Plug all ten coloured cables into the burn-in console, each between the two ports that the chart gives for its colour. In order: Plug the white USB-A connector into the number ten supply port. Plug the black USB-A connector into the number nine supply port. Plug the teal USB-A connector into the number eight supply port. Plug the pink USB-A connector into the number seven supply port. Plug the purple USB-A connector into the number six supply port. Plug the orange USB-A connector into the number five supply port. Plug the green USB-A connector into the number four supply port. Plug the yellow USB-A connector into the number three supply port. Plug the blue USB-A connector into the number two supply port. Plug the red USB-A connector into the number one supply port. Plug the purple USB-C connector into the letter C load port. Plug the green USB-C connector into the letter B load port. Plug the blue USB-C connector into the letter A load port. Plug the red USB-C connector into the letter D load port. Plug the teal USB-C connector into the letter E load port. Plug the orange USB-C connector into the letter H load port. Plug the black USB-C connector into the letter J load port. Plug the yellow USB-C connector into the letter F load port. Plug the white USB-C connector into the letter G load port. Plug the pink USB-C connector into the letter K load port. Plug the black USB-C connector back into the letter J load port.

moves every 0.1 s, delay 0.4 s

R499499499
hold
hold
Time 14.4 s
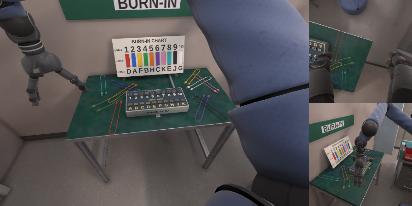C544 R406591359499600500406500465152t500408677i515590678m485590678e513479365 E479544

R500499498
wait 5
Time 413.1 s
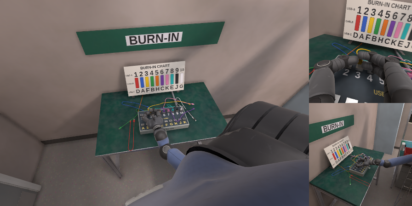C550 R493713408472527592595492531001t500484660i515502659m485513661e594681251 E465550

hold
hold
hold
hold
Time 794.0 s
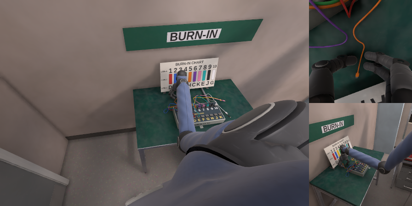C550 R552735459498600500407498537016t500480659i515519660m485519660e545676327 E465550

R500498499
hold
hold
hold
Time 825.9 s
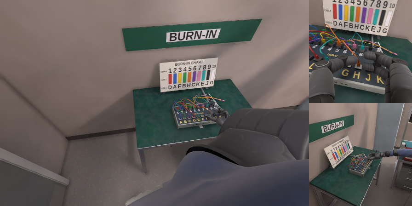C550 R610712406479537591597494524013t500481659i515517661m485517660e630651221 E465550

hold
R498499500
hold
R498499499
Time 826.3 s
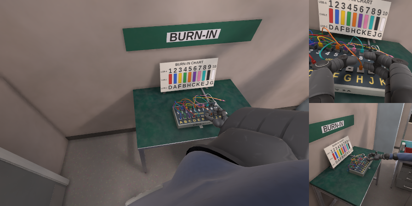C550 R608712408486531594598491518013t500481659i515517661m485517660e622657219 E465550

hold
hold
hold
hold
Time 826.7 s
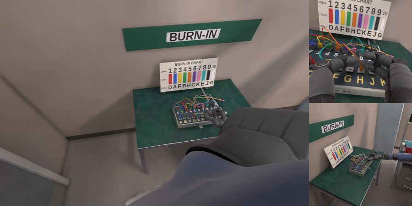C550 R608712408486531594598492518013t500481659i515517661m485517660e622657219 E465550

R498500499
R497500499
R496500499
R497501500
R498502500
R498502500
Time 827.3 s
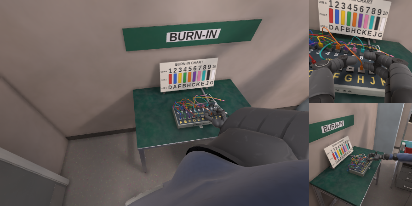C550 R607712407486531594598492518013t500481659i515517661m485517660e621657219 E465550

hold
R499502499
R500502498
R500502498
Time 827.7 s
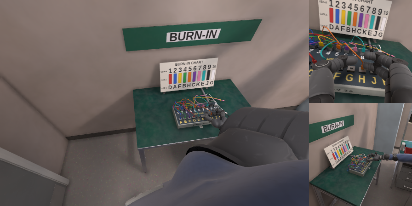C550 R607713407486531594598491518013t500481659i515517661m485517660e621658219 E465550

R500502498m500499500
R500503499
hold
R499504500
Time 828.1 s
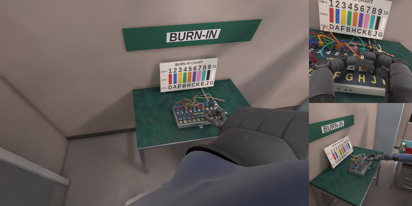C550 R607713407486531594598491518014t500481659i515517661m485518660e621658219 E465550

R499505500m500499500
hold
R499506499
hold
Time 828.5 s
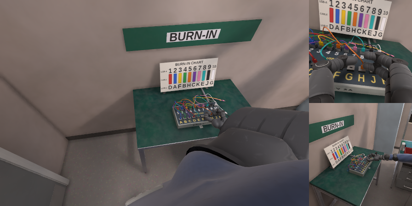C550 R607713407486531594598491518013t500481659i515517661m485517660e621658219 E465550

R500506499m500500501
R500506499
hold
R499507499m500501502
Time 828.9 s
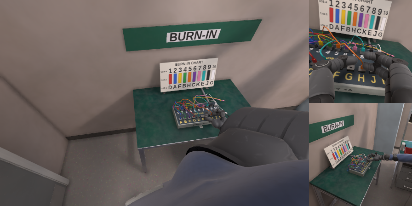C550 R608713407486531594598491518013t500481659i515517661m485516659e621658220 E465550

Rm500502502
hold
hold
R500503499m500502503
R500500499
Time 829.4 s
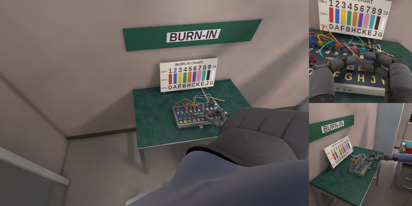C550 R608713408486531594598491518013t500481659i515517661m485516659e621658220 E465550

R501497498m500502502e504497499
R501494497e505496499
R500494498e503497500
Rm500500499
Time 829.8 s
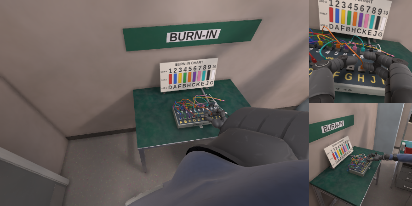C550 R608713407486531594598491518013t500481659i515517661m485516660e621658220 E465550

Rm500499499
R498499500
hold
hold
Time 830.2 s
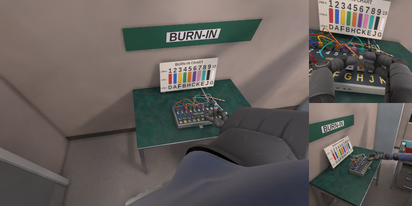C550 R608712406486531594598492518014t500481659i515517661m485518661e622656218 E465550

hold
R500499501
hold
R499499500
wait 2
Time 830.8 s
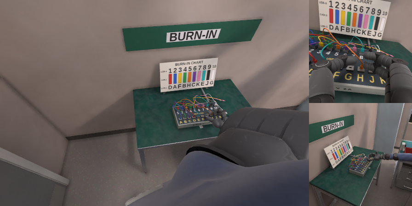C550 R608712406486531594598492518014t500481659i515517661m485517661e622657218 E465550

R500496495t500499500i500501499m500501499
R502492489500501499500
R506485481499503491500
R510478476497505481500i500501500
R515475476492507470500
R519476481487508462500e504492490
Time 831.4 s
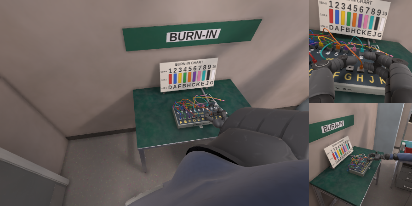C550 R608711405486531594598491518014t500481659i515517660m485518660e622655216 E465550

R523481490482505460500
R525487498477503462500
R525493504474503467500e518505539
R522496507474503471500e523505550
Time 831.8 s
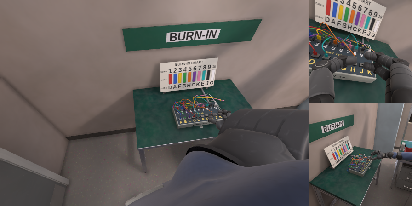C550 R615702396505540591591461512016t500480659i515518660m485518660e623650207 E465550

R519497508475502476500e523505555
R514499507478503483500e512510549
R511499507482504489500e506510545
R509500506484504492500e514502547
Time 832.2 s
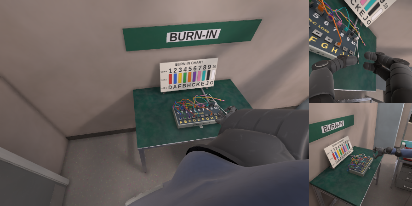C550 R626698394534558574561427529016t500480659i515518660m485518660e631650220 E465550

R510500507484503492500e528488554
R511501508483503492500e533481559
R514503511480505496500e507501551
R516505513477508501500e478526546
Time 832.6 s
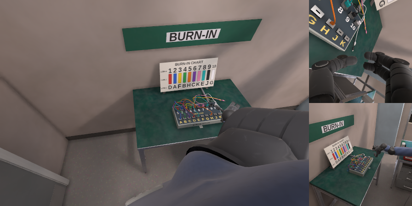C550 R633698396550567555546426549016t500480659i515518660m485518660e637652238 E465550

R517506513476509503500e468533550
R516507513478509506500
R514508513484507510500
R511510511489505513500
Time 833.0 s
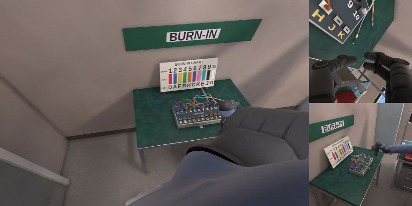C550 R639700399557575533543438565016t500480659i515518660m485518660e641651258 E465550

R510512510492505515500
R511512510493505515500
R510514509494504515500
R510518508498501517500
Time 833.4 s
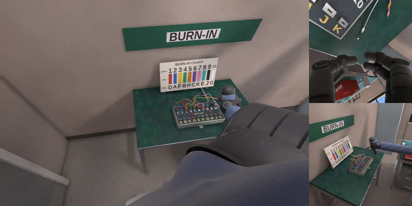C550 R646704403549587505557463574016t500480659i515518660m485518660e623666274 E465550

R509523507502498519500
R508526506504498520500
R506528505504498515500
R503531503503498508500
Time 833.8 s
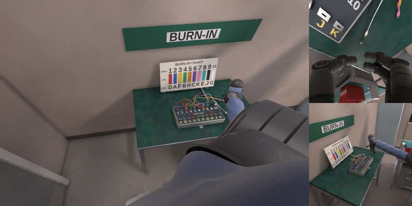C550 R650711407527596494567486573016t500480659i515518660m485518660e602676289 E465550

R502526500501498502500
R501517499501499500500
R501508499
R500502499
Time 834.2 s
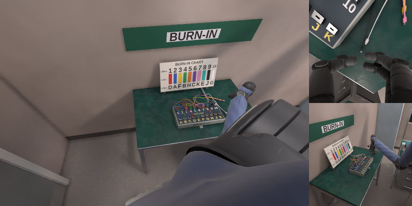C550 R653723409501600499566500575016t500480659i515518660m485518660e582680303 E465550

hold
hold
hold
hold
